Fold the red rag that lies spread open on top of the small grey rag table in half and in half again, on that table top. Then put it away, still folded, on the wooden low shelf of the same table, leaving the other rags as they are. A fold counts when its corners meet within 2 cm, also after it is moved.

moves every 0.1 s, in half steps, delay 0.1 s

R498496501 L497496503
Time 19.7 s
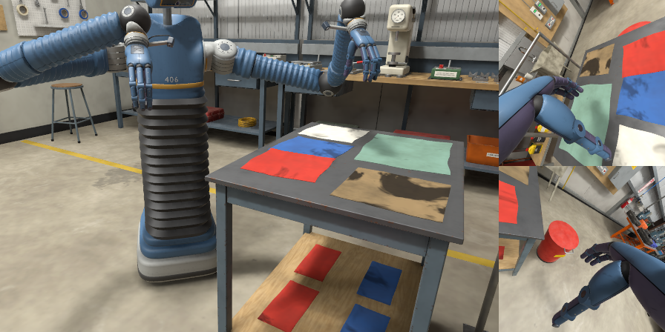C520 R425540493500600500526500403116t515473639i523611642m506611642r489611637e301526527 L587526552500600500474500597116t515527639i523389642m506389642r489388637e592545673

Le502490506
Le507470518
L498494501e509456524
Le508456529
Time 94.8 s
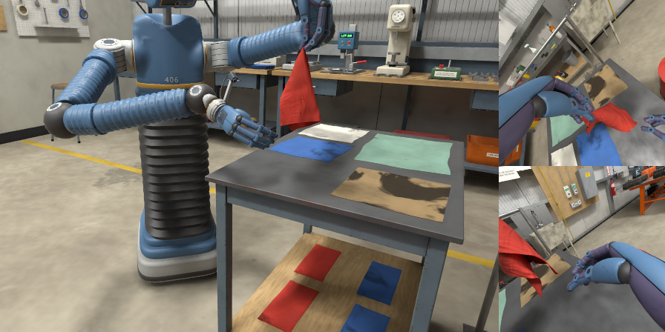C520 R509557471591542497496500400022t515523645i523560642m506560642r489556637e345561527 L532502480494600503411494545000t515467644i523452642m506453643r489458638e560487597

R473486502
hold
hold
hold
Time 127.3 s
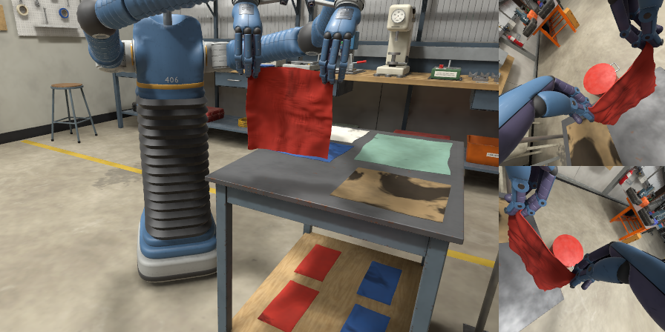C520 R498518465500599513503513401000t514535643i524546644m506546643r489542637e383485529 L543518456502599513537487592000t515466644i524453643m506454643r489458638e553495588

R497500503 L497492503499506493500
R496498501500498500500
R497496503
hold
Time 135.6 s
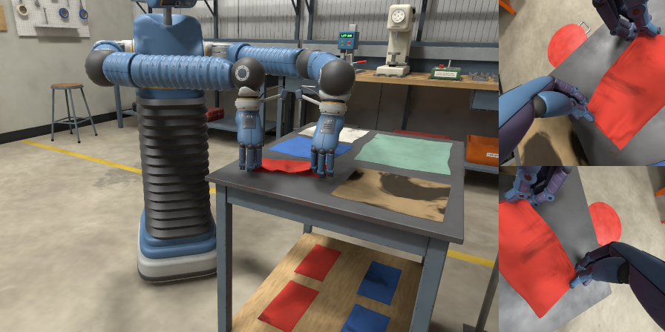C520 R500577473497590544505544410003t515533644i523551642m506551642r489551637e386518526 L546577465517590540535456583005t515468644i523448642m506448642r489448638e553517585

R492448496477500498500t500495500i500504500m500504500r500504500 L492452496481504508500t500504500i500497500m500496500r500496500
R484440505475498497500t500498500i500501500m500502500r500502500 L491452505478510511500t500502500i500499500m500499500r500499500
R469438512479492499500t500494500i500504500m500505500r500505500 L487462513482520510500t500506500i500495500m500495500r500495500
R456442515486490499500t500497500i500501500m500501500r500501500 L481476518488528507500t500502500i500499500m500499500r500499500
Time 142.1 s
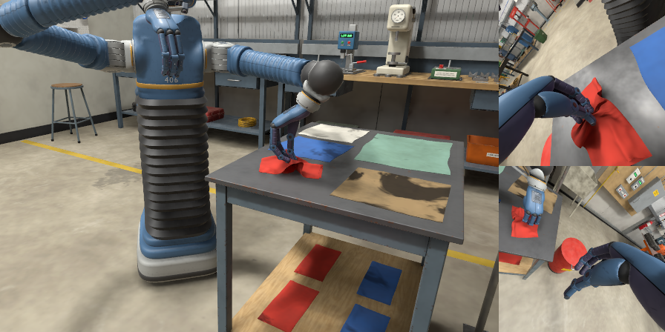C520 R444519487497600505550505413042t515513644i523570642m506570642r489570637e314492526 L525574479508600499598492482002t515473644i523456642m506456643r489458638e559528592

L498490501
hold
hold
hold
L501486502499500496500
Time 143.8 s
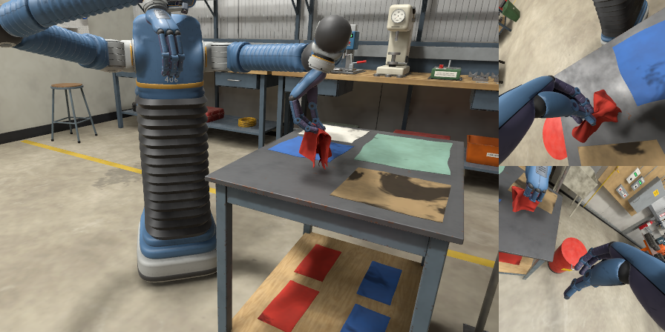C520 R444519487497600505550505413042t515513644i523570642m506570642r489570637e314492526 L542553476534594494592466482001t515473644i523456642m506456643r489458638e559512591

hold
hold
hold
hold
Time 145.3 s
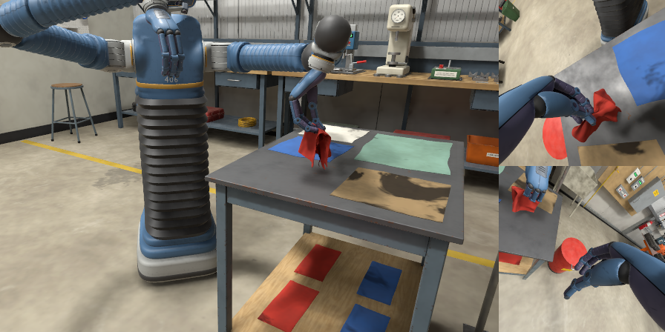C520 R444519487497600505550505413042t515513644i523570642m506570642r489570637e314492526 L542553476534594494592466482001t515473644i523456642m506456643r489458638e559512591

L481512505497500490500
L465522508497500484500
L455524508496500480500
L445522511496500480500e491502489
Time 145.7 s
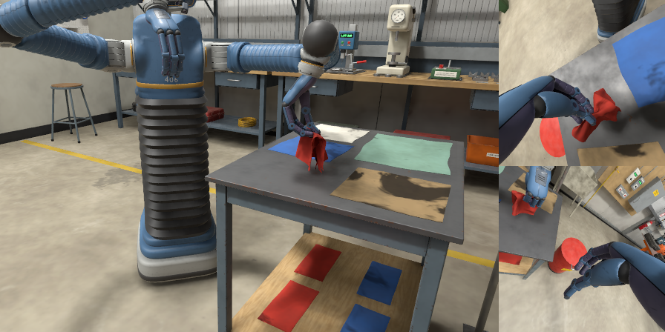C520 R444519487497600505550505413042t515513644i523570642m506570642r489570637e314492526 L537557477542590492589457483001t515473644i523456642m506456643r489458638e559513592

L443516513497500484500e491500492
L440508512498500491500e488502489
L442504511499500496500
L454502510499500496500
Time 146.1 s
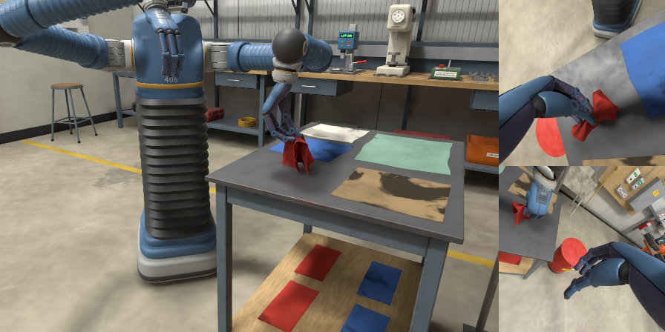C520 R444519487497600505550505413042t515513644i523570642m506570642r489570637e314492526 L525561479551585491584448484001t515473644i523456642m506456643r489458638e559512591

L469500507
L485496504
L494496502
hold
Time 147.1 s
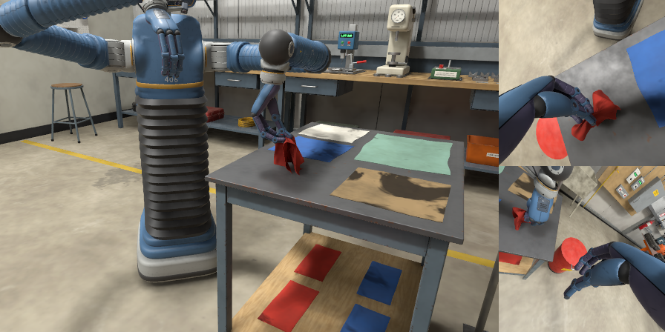C520 R444519487497600505550505413042t515513644i523570642m506570642r489570637e314492526 L520561480553584490583446485001t515473644i523456642m506456643r489458638e557513590

L459504487497500487500
L451506491497500487500
L452506495498500488500e468498470
L463504499498500491500e476494481
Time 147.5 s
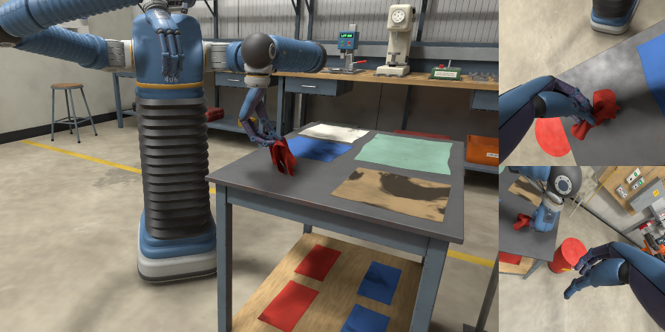C520 R444519487497600505550505413042t515513644i523570642m506570642r489570637e314492526 L513563477560579489578439485001t515473644i523456642m506456643r489458638e552512585

L474502500
L487496500
L495498504
hold
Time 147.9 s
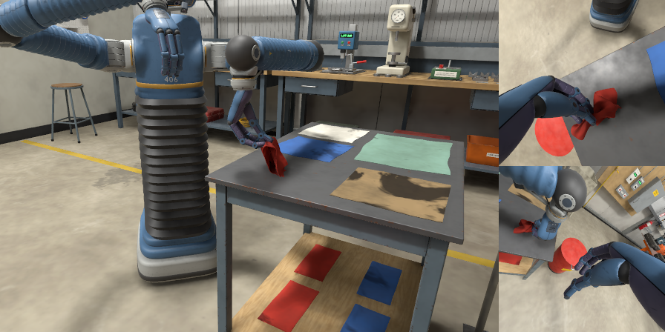C520 R444519487497600505550505413042t515513644i523570642m506570642r489570637e314491526 L507564476563577488575436486001t515473644i523456642m506456643r489458638e549511582

hold
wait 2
L501496502
hold
hold
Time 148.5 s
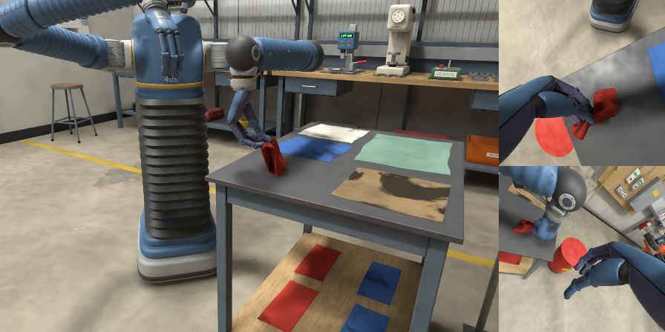C520 R444519487497600505550505413042t515513644i523570642m506570642r489570637e314492526 L507564476563577488576436486001t515473644i523456642m506456643r489458638e550511582

hold
L493498504
L483502504
L468506505
L459512507
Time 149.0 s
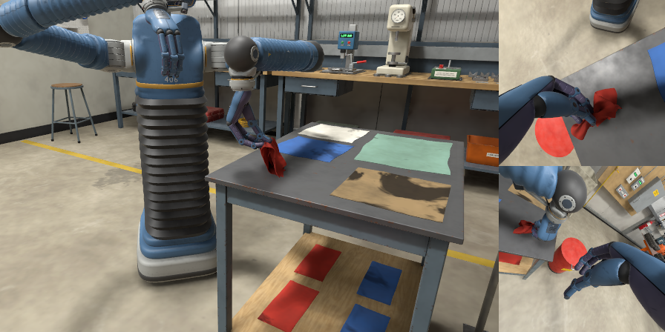C520 R444519487497600505550505413042t515513644i523570642m506570642r489570637e314492526 L506564477563577488576436486001t515473644i523456642m506456643r489458638e549511582

L458516506501500504500
L461518506502500509500
L471516506502500509500
L481510505501500507500
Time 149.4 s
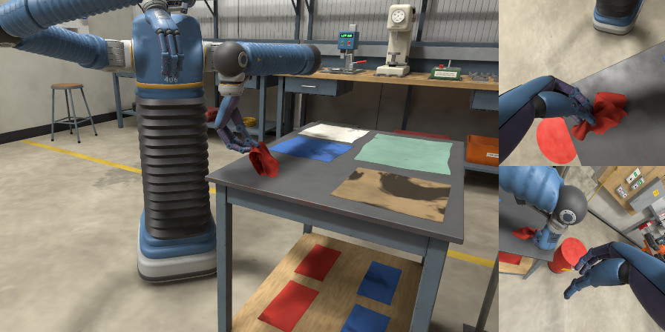C520 R444519487497600505550505413042t515513644i523570642m506570642r489570637e314492526 L497568477561579489577438486001t515473644i523456642m506456643r489458638e547514580

L493504504
hold
hold
hold
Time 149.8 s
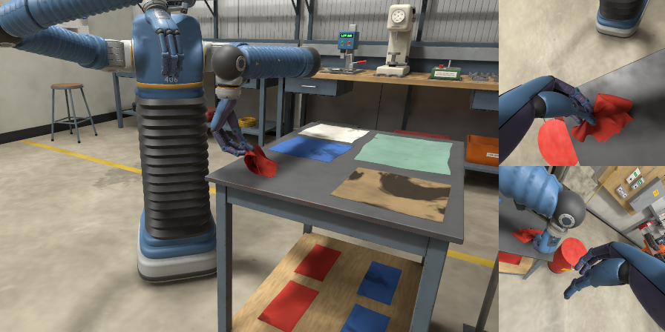C520 R444519487497600505550505413042t515513644i523570642m506570642r489570637e314492526 L495570478558581489579441485001t515473644i523456642m506456643r489458638e547516580

L493506504501500504500
L487516506502500512500
L482526507504500517500
L482530507504500520500e501532502
L485530507502500519500
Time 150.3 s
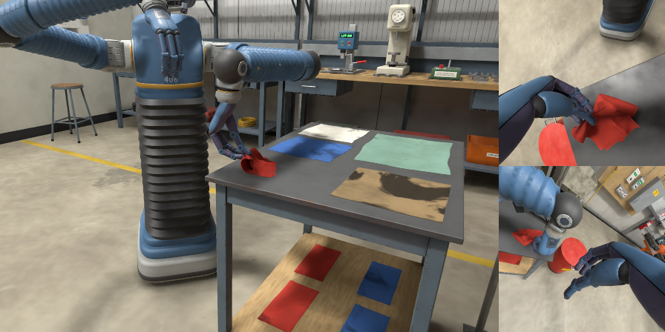C520 R444519487497600505550505413042t515513644i523570642m506570642r489570637e314492526 L492574479552585491583447484001t515472644i523456642m506456643r489458638e547519580

L489518506501500514500
L493506504
L497500503
hold
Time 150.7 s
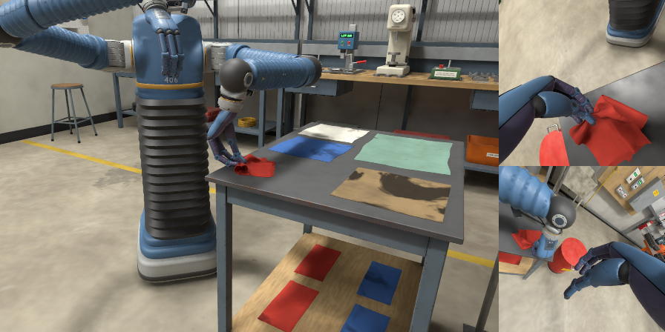C520 R444519487497600505550505413042t515513644i523570642m506570642r489570637e314492526 L489579479543590492588456484001t515472644i523456642m506456643r489458638e548524581

hold
L504494502
L508492501t501486499i498504497m500503497r500497500
L508492501t501494500i499495499m500495498r500490500
L506492501t500501500i500488500m500488499r500487500
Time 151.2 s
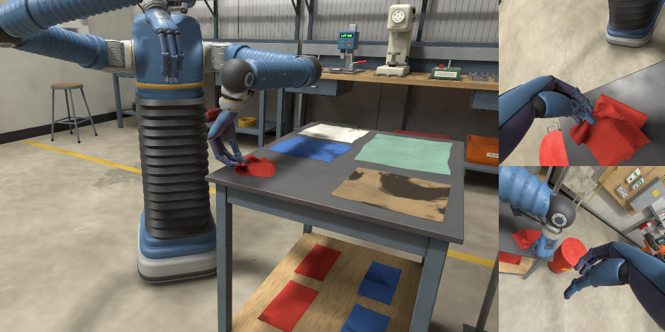C520 R444519487497600505550505413042t515513644i523570642m506570642r489570637e314492526 L491579479543590492588456484002t515471644i523455642m506455643r489457638e549523582

L503494500t500504500i500489500m500489499r500491499
Lt500501500i500496501m500496501r500497500
L494496502501500502500t500502500i500498500m500498500r500497500
L485494504501500504500t500503500i500498500m500498500r500495500
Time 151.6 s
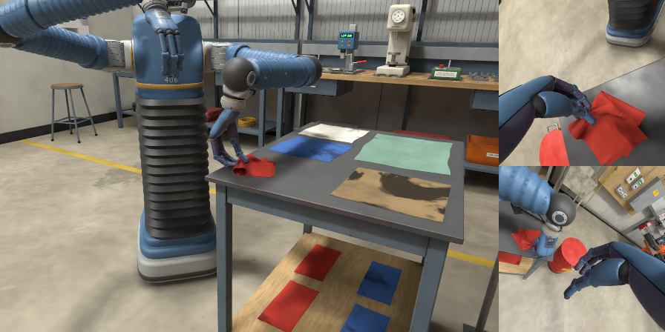C520 R444519487497600505550505413042t515513644i523570642m506570642r489570637e314492526 L491578479543590492588456484012t515472644i523445642m506445642r489446637e549523582

L477488503499500506500t500507500i500494500m500494500r500492500
L475478505501500507500t500508500i500492500m500492500r500492500
L489458506501500507500
L507444505502500506500i500497500m500497500e499480498
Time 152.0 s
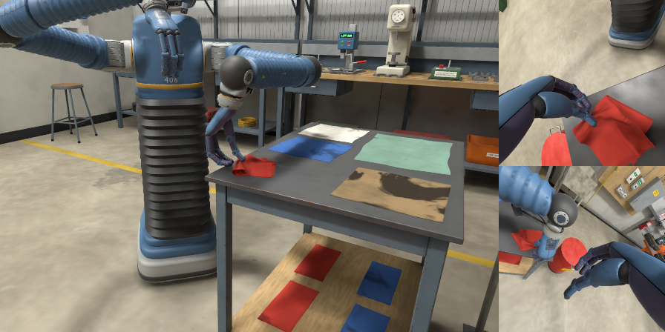C520 R444519487497600505550505413042t515513644i523570642m506570642r489570637e314492526 L487577480540592493590460483023t515477644i523439642m506439642r489438637e548524581

L517448505
L517462505
L511478504
hold
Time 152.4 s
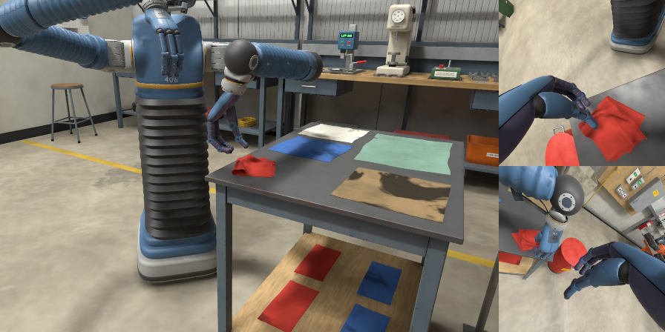C520 R444519487497600505550505413042t515513644i523570642m506570642r489570637e314492526 L489567480537593494591462483029t515480644i523436642m506436642r489436637e549519582

hold
hold
L500496503500494500500t500504500i500497500m500497500r500496500
L503494503500488500500t500506500i500495500m500495500r500495500
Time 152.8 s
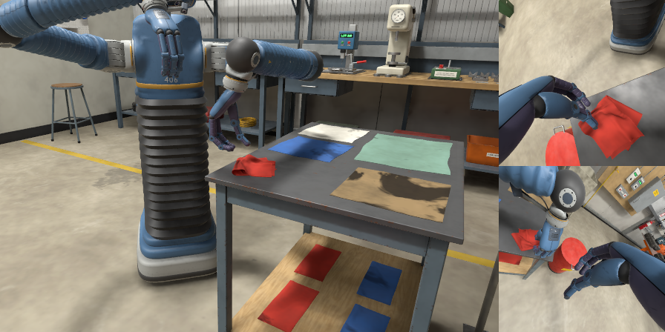C520 R444519487497600505550505413042t515513644i523570642m506570642r489570637e314492526 L490566480537593494591462483029t515480644i523436642m506436642r489435637e550519582

L505494503499478498500
L507494502499470498500
L508494504499464498500
L508492504500462500500
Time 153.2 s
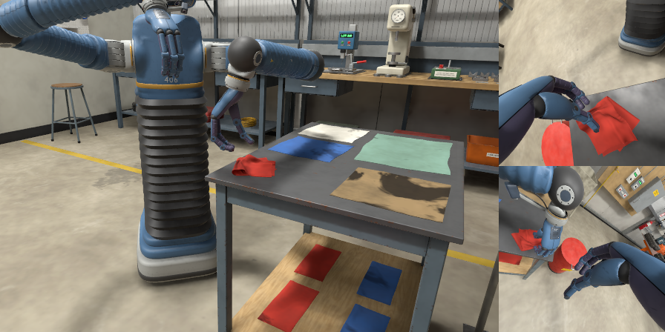C520 R444519487497600505550505413042t515513644i523570642m506570642r489570637e314492526 L491566481538592500592462500040t515486644i523431642m506431642r489431637e551519583

L508492504500462500500e506494508
L509492505499462498500
L511492504499462498500
L511494504500462500500
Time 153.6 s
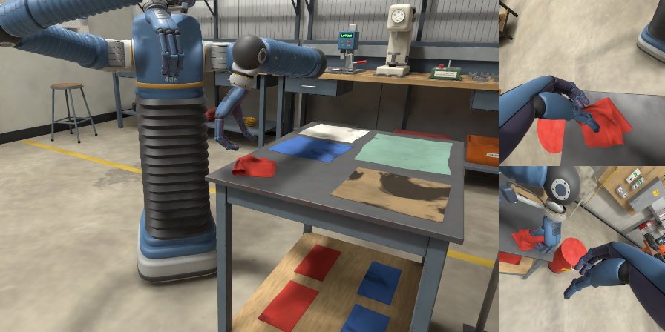C520 R444519487497600505550505413042t515513644i523570642m506570642r489570637e314491526 L493565482538592511588461526040t515486644i523431642m506431642r489431637e553517585

L510494502500462500500
L508492504500462497500
L509492505500462497500e504492505
L511492504500462500500e505492506
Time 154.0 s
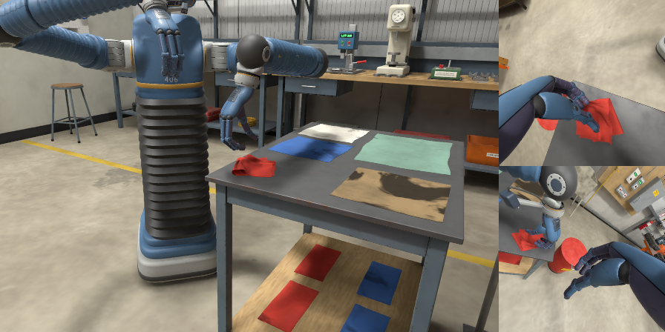C520 R444519487497600505550505413042t515513644i523570642m506570642r489570637e314492526 L496564483533592523575460552040t515486644i523431642m506431642r489431637e556516588

L511490504500462500500
L511494507502462499500
L511494507502462499500
L511494507502462499500
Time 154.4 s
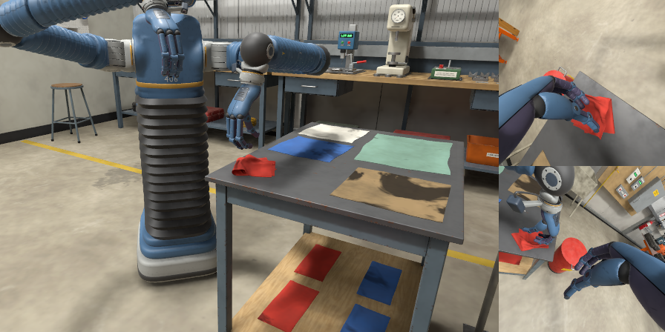C520 R444519487497600505550505413042t515513644i523570642m506570642r489570637e314491526 L498563484525591532557459571040t515486644i523431642m506431642r489431637e558514590

L511494507499462498500
L511498507499462498500e505496503
L512498508502462499500e505494506
L512498508502462499500e504498505
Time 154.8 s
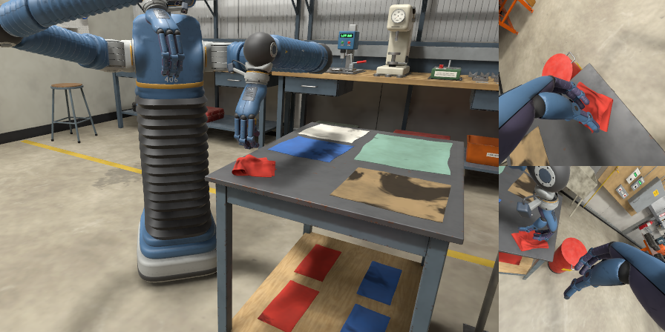C520 R444519487497600505550505413042t515513644i523570642m506570642r489570637e314492526 L500564486517591538538459583040t515486644i523431642m506431642r489431637e560513592

L512494508502462499500e504498505
L512500511502462499500e505502506
L512500508500462500500e505502506
L512496508500462500500
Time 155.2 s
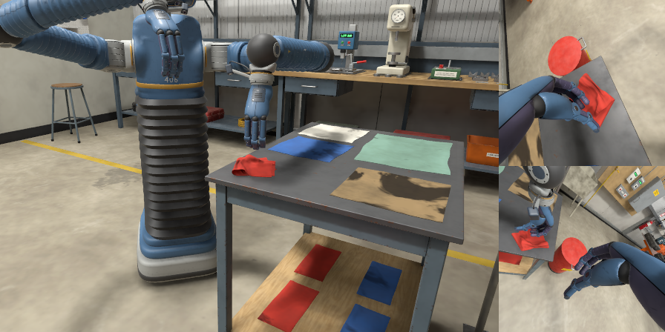C520 R444519487497600505550505413042t515513644i523570642m506570642r489570637e314492526 L502564487506591542513457590040t515486644i523431642m506431642r489431637e562512594

L512500511503462500500
L512500511503462500500
L510498510502462499500
L510498510502462499500
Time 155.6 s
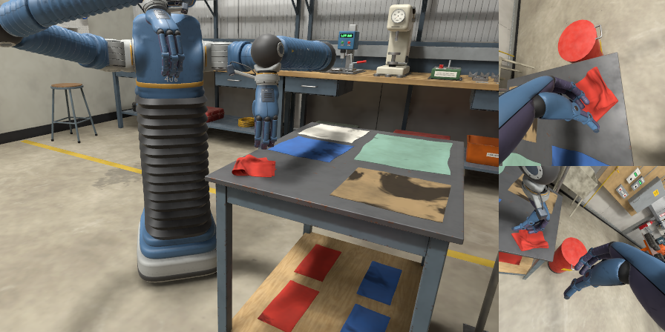C520 R444519487497600505550505413042t515513644i523570642m506570642r489570637e314491526 L504564489494590543487456589040t515486644i523431642m506431642r489431637e564512597

L512498511500462500500e506494508
L513498513500462500500e506494508
L512496511501462502500
L510496510503462500500
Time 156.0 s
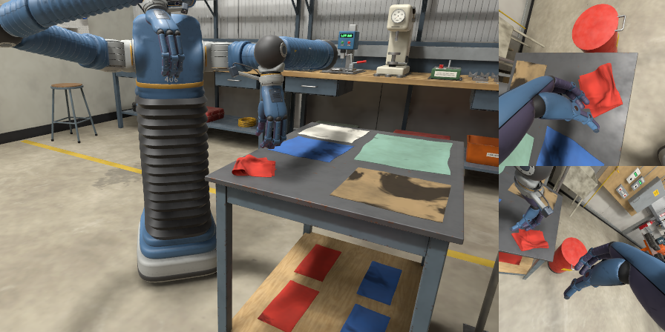C520 R444519487497600505550505413042t515513644i523570642m506570642r489570637e314491526 L507565491480590540460456580040t515486644i523431642m506431642r489431637e566510600

L512500511503462500500
L510500512500462500500
L509502511500462500500
L508504509500464500500
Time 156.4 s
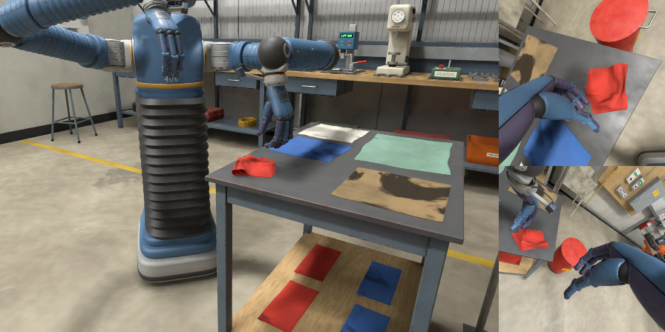C520 R444519487497600505550505413042t515513644i523570642m506570642r489570637e314492526 L509565493470589534442455568040t515486644i523431642m506431642r489431637e568511602

L506508511501464502500e503502503
L506510511501462502500
L506508511502462499500
L505508509502462499500
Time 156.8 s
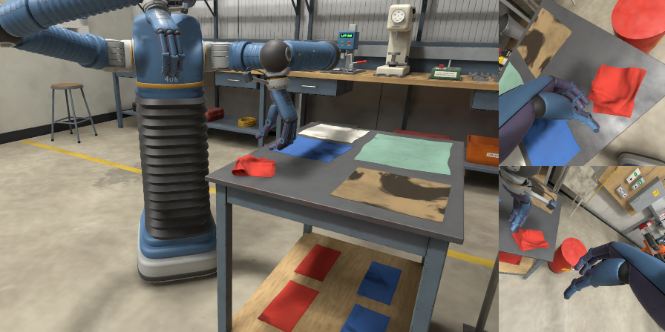C520 R444519487497600505550505413042t515513644i523570642m506570642r489570637e314492526 L510568494461589524424454546040t515486644i523431642m506431642r489431637e570511604

L505508509500462500500
L505510509500462500500
L504508512500464500500
L503508510501466502500
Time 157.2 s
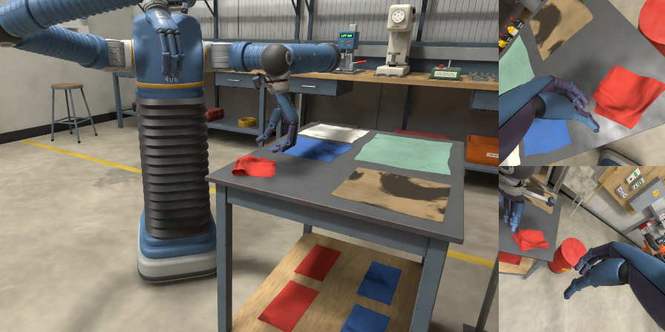C520 R444519487497600505550505413042t515513644i523570642m506570642r489570637e314492526 L511571496455589512414454523040t515486644i523431642m506431642r489431637e571513606

L502504506500474500500e500502500
L501502504500484500500
L500498503500492500500
hold
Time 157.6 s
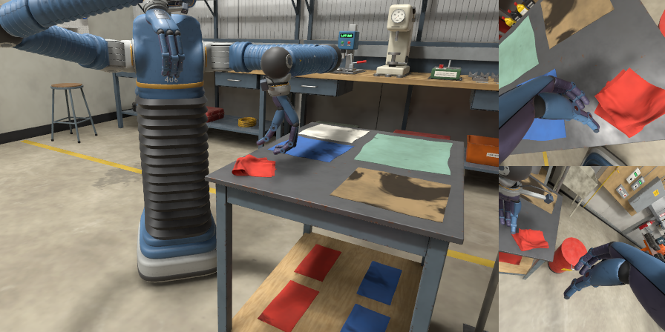C520 R444519487497600505550505413042t515513644i523570642m506570642r489570637e314492526 L512572496453588506412453511040t515486644i523431642m506431642r489431637e572513607

hold
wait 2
L496496501
hold
L496496501
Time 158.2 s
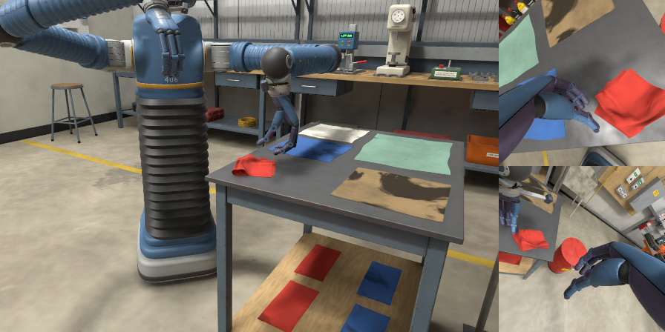C520 R444519487497600505550505413042t515513644i523570642m506570642r489570637e314492526 L512572496454588506412453511040t515486644i523431642m506431642r489431637e572513607

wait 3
L498506501500498497500t500499500
L499518498499496496500t500494501i500502500m500501500r500502500
L498526494499496496500t500498500m500502500
L497526490499496496500t500495501i500502500
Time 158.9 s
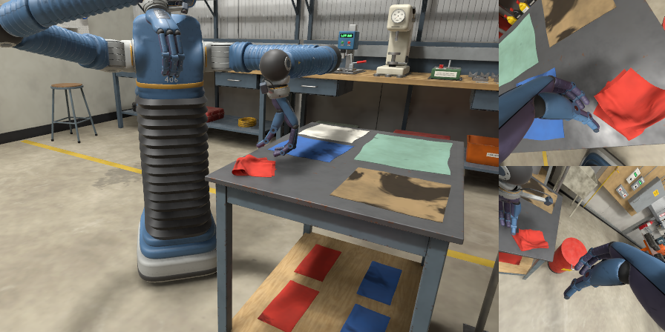C520 R444519487497600505550505413042t515513644i523570642m506570642r489570637e314492526 L512574496455589505412454510038t515484645i523431642m506431642r489431637e571514606

L495514484t500502499
L492504478
L491496476
L492496478
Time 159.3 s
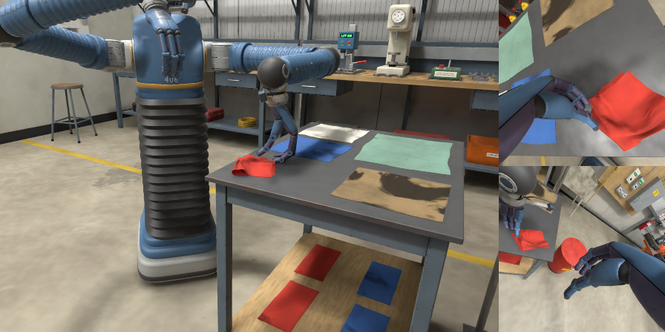C520 R444519487497600505550505413042t515513644i523570642m506570642r489570637e314492526 L511579492456590504411456508035t515484644i523433642m506433642r489432637e569516603

L493496482t500501500
L494498487
L496496493
hold
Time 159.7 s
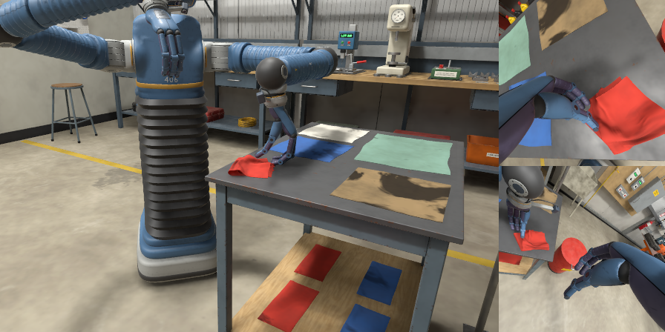C520 R444519487497600505550505413042t515513644i523570642m506570642r489570637e314492526 L510579488456590504411456508036t515484644i523433642m506433642r489433637e566516600

hold
hold
L503494510500494497500t500499500r500502500
L507494518500486497500t500495501i500502500m500501500r500505500e503494503
L507490515502478493500t500499500i500501500r500501500
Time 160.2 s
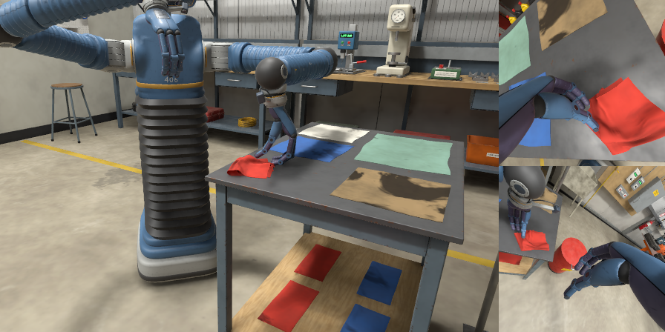C520 R444519487497600505550505413042t515513644i523570642m506570642r489570637e314492526 L510579488457590504410457507036t515484644i523433642m506433642r489433637e566516600

L505488506503470487500t500497500i500504500m500504500r500502500
L501488502503466485500t500498500i500501500m500501500r500503500
L502490499503464485500t500499500r500501500
L502488499503464485500t500498500i500502500m500503500r500501500
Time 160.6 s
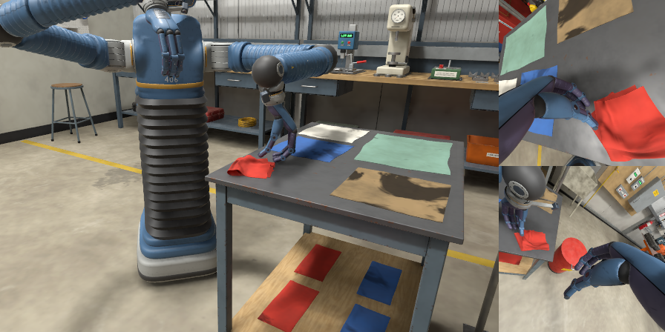C520 R444519487497600505550505413042t515513644i523570642m506570642r489570637e314492526 L512577489463593497408463488029t515481645i523436642m506436642r489437637e566514599

L502488499503466485500t500497500i500502500m500501500r500501500
L500490500503470487500t500500499i500500501e476490473
L500492500502478490500t500501500i500499500m500500501e477480475
L500492500502488493500t500494500i500503499m500503499e482484481
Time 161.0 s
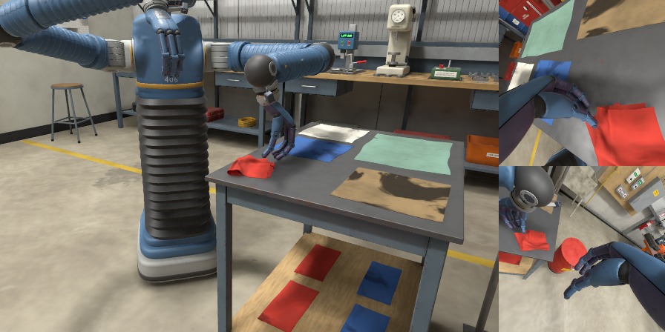C520 R444519487497600505550505413042t515513644i523570642m506570642r489570637e314492526 L513576488475596491411473464026t515479645i523437642m506437642r489438637e562512594

Lt500499500i500502500m500501500
L498496501t500498500i500501500m500501500
Lt500502500i500500501
L500498500499498498500m500501500
